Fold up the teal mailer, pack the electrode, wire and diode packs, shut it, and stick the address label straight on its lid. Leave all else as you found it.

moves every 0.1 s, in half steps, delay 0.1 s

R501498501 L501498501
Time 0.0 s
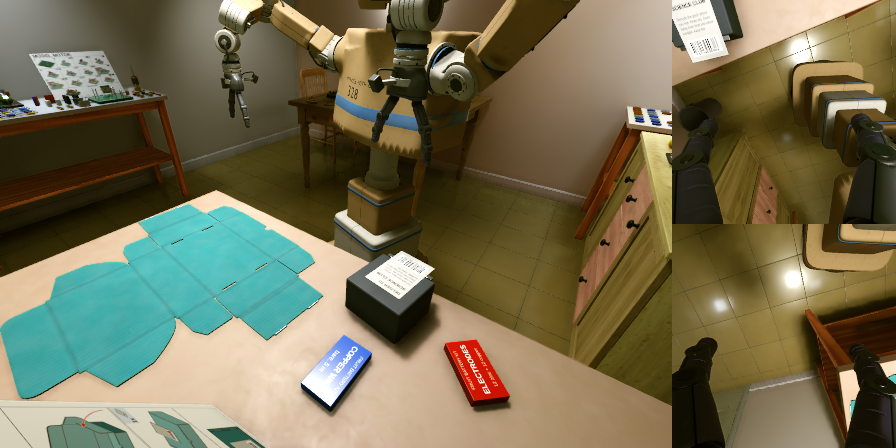C533 R417576533500600500557500418126t500426646i500574647e438490580 L535556408500600500442500582126t500575646i500426647e587480393

R501492501e504486493 L501492501e491506489
R503478500e511460488 L501478501e484510476
R503462500e515438487 L503462500e485494478
R503448500e518430487 L504452501e491470492
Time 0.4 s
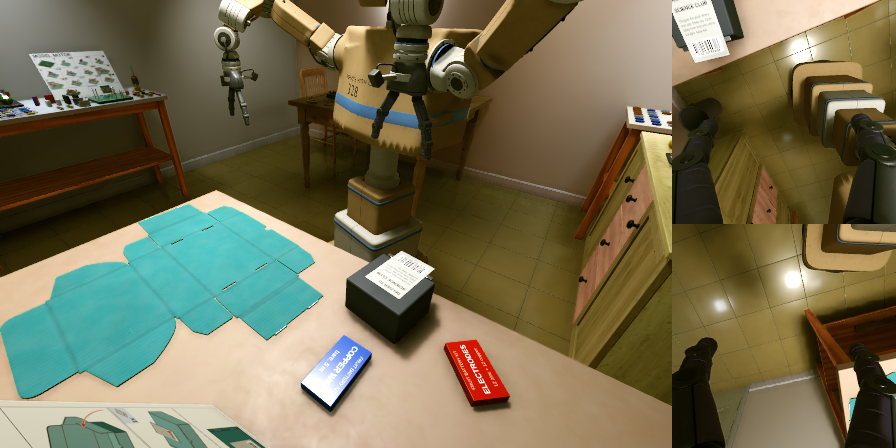C533 R417575533501600500557500418126t500426646i500574647e439487580 L534554408500600500443500582126t500575646i500426647e586481391

R503446503e517434488 L503448503e496458502
R503450503e512440490 L503452503e496456502
R501458501e508446488 L501458501e496458499
R500462500e505448489 L500460500e496460499
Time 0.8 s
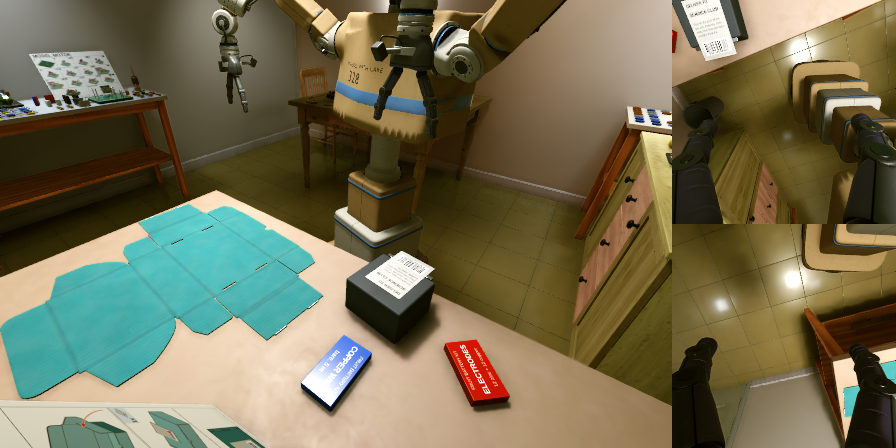C533 R417563533500600500557500418126t500426646i500574647e443472578 L535543408500600500442500582126t500575646i500426647e586474390

R501470501e502454489 L501468501e496464496
Re501474490 Le496482496
hold
hold
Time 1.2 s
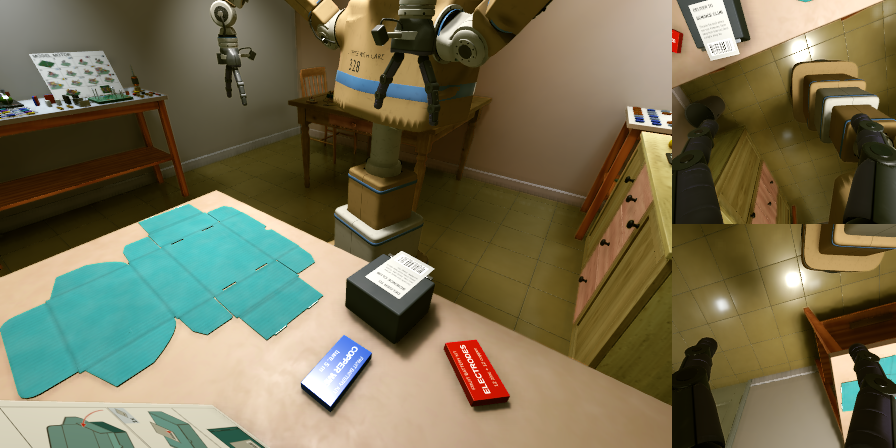C533 R417559533501600500557500418126t500426646i500574647e444463576 L535539408500600500442500582126t500575646i500426647e585467390

L501496501
hold
R501496501
R497494503499500501500
R489492509496502502500
R479488516493506504500
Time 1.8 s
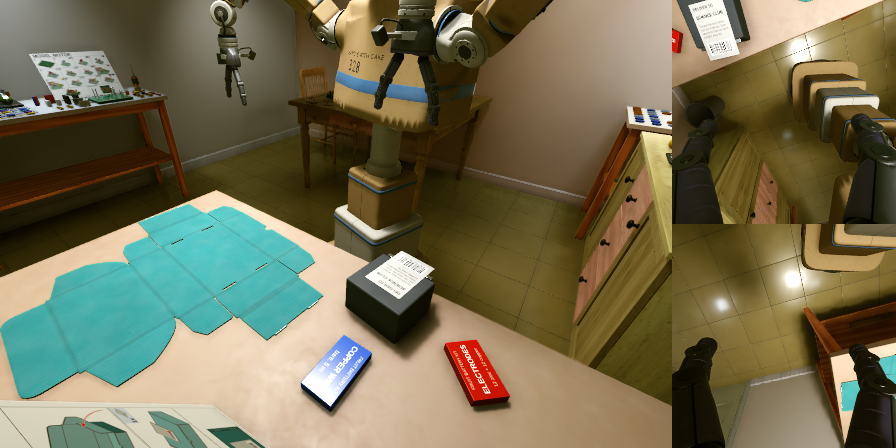C533 R417558533500600500557500418126t500426646i500574647e444463576 L535538408500600500442500582126t500575646i500426647e585467390

R470484526489508506500
R459480535485510510500
R453480544482512510500e515508558
R448482553479512513500e518514563
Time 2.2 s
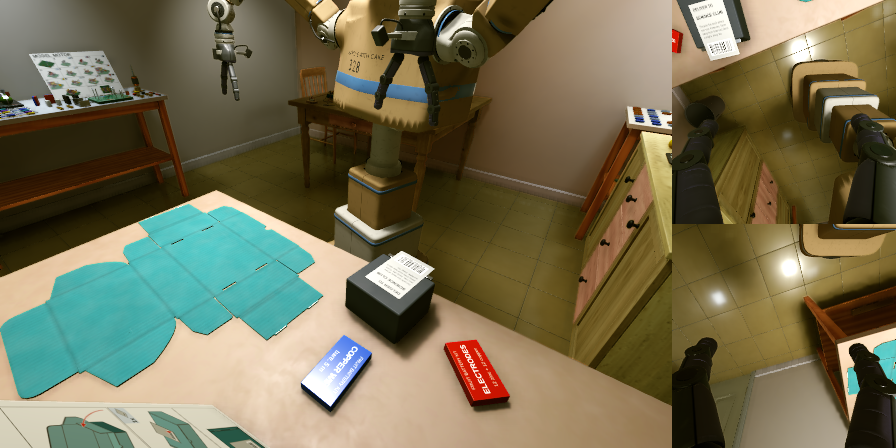C533 R411556537497600493554496416126t500426646i500574647e446465585 L535539408500600500442500582126t500575646i500426647e585467390

R445486558476514514500e518526574
R444492565474516514500e520540581
R447504565472514515500e521554583
R453518562471514517500e520570581
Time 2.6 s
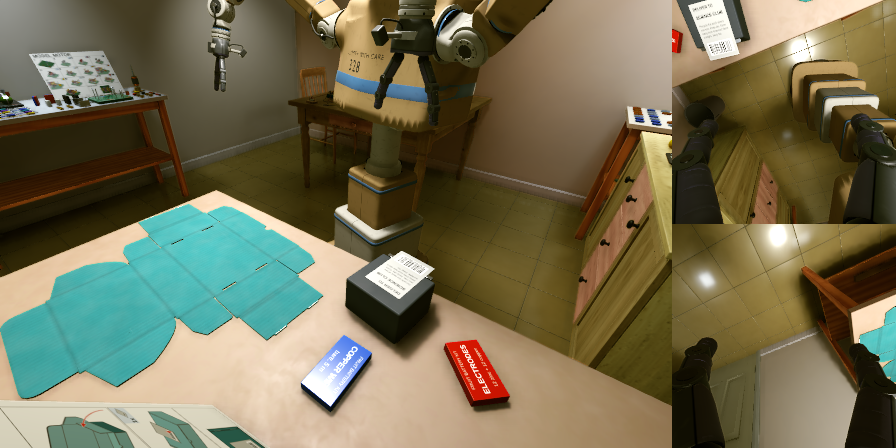C533 R397553550485596475545484412126t500426646i500574647e450470601 L535538408500600500442500582126t500575646i500426647e585467390

R458534554471512514500e517584573
R466552536469508512500
R471570511468506511500
R479582478471500511500e497622527
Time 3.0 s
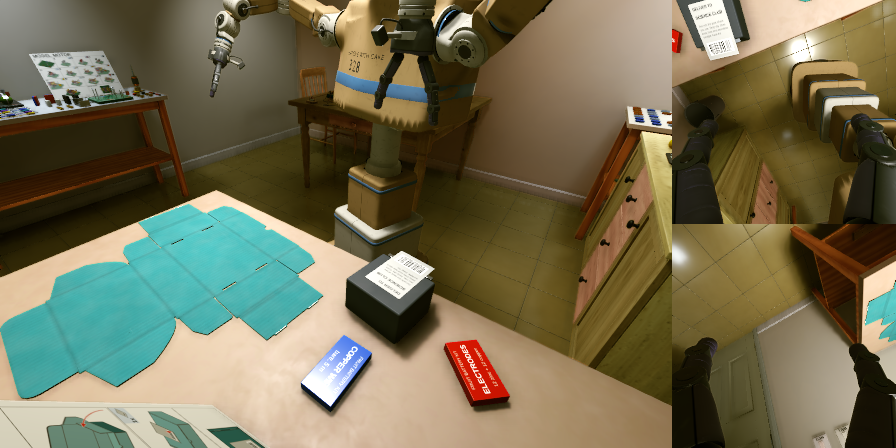C533 R387560560474586456540468414126t500426646i500574647e454488617 L535538408500600500442500582126t500575646i500426647e585467390

R487590441472494512500e487632505
R495588400473488511500e474632478
R504582361475480512500e466626452
R514566318479470516500e454612421
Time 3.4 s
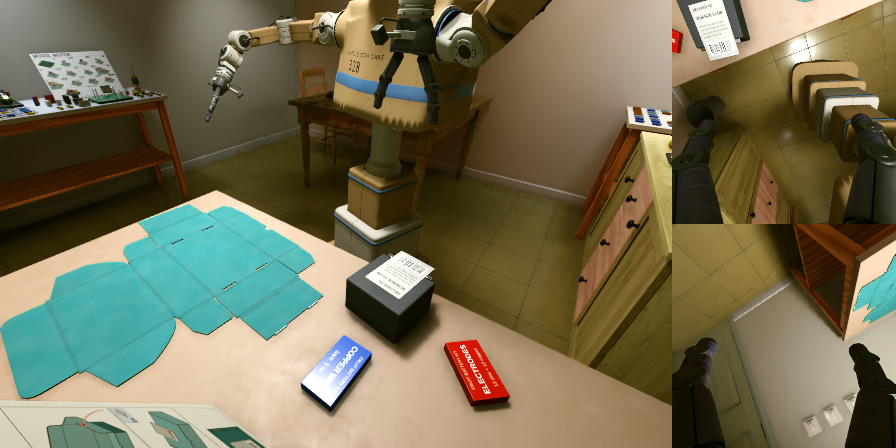C533 R383580549470572438546454424126t500426646i500574647e452515619 L534538408500600500442500582126t500575646i500426647e585467390

R530552295484464520500e449594400
R549530275490454526500e445570377
R572514268497446533500e444544360
R588502278504438539500e448514350
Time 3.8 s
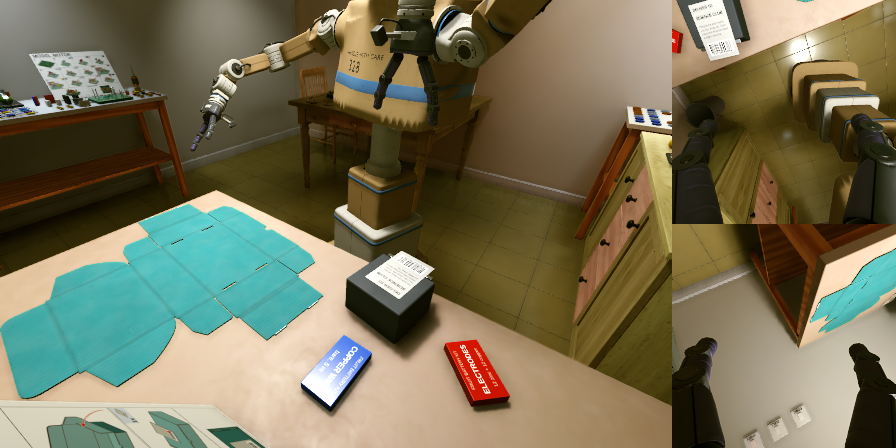C533 R389591506481560422570453446126t500426646i500574647e441535598 L534538408500600500442500582126t500575646i500426647e585467390

R597498306509434546500e457490353
R597492336513434551500e467468357
R582490374516438553500e479450371
R565490402517440557500e489438380
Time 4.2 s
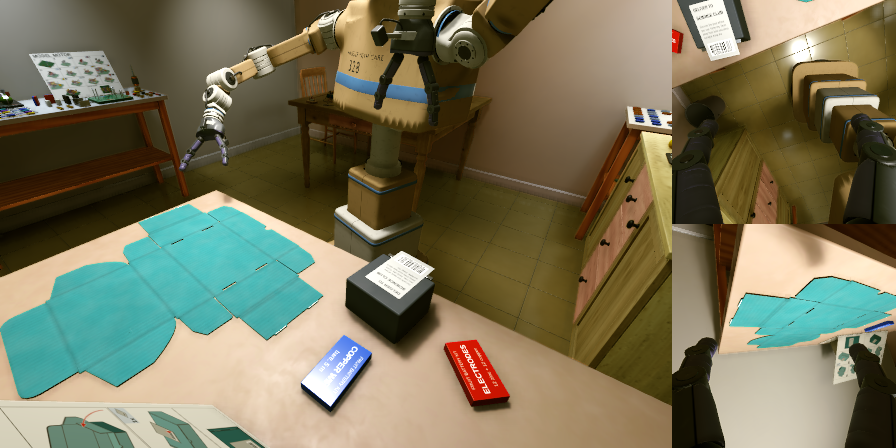C533 R408592463499561421598484486126t500426646i500574647e432534568 L535539408500600500442500582126t500575646i500426647e585467390

R546490428520444557500e499432392
R525488452522452556500e507430411
R506484470522458553500e513428425
R490482482520464552500e516430433
